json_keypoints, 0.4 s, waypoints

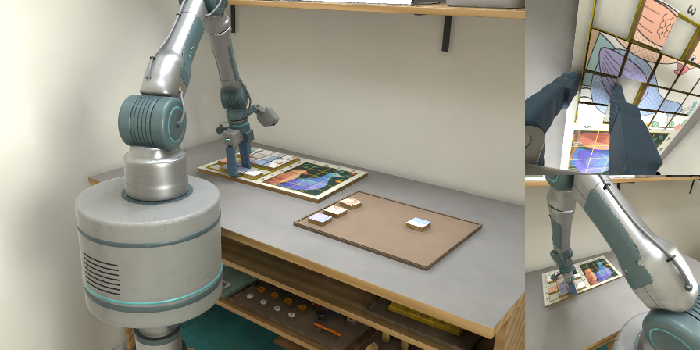R 580 134 36, 20 -1 -98, 98 -7 20, 52. Base. Camera -933 -968 652, 78 53 -33, 56 -83 0
{"arm": {"points": [555.9, 135.1, 153.5, 545.0, 136.5, 28.6, 615.6, 131.8, 43.3]}, "base": [0.0, 0.0, 0.000]}

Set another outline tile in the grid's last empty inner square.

{"arm": {"points": [555.8, 135.6, 159.0, 543.1, 137.2, 33.7, 617.6, 132.2, 49.4]}, "base": [0.2, 0.1, 0.000]}
